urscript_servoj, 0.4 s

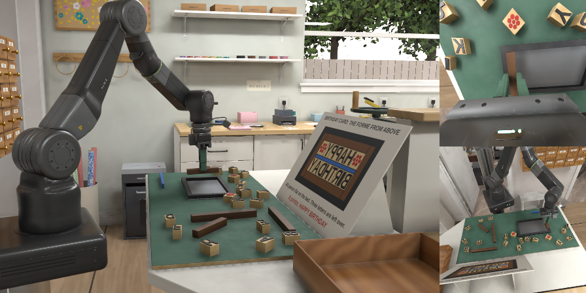R joints -28 44 80 -2 55 46, 571 195 65, 3 -1 -100, -29 -96 0, 16. Torso joints 482. Camera -27 -1054 355, 46 87 -16, 88 -47 0
servoj([-0.4942, 0.7635, 1.3905, -0.0298, 0.9639, 0.8067])
rq_move(218)
set_torso([0.482])

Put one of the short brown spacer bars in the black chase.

servoj([-0.5038, 0.7762, 1.4284, -0.0519, 0.8927, 0.8313])
rq_move(233)
